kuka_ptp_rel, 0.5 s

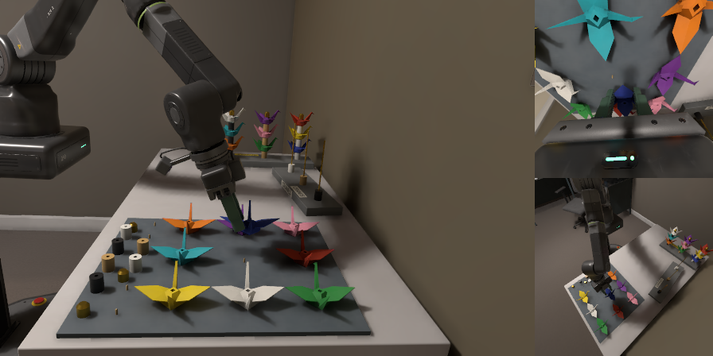R joints 33 62 67 23 34 -52, 611 -369 84, 39 1 -92, -3 100 0, 34. Torso joints 529. Base. Camera 598 -1026 381, 9 95 -31, 99 -7 7

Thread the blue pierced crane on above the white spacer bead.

PTP_REL {A1 -10.99, A2 -6.67, A3 7.10, A4 -4.40, A5 -2.86, A6 11.84}
GRIP(34.0)
